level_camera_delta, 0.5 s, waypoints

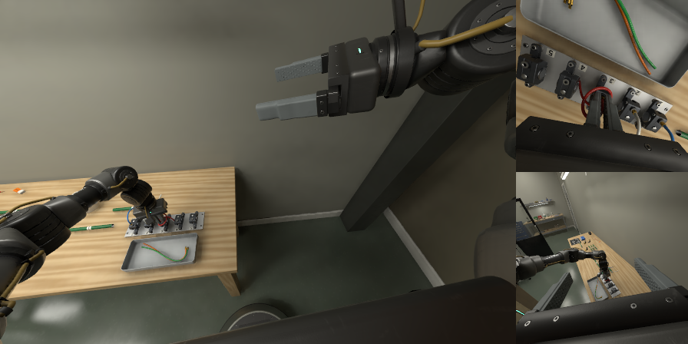R 27 103 266, -92 29 27, 26 -7 96, 110. L -436 710 373, 0 100 0, -95 0 -32, 7. Base. Head -9 47. Camera 1629, 0 73 69, 100 0 0

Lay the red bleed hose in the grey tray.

R500500500 L500496500500394500494 B500500500
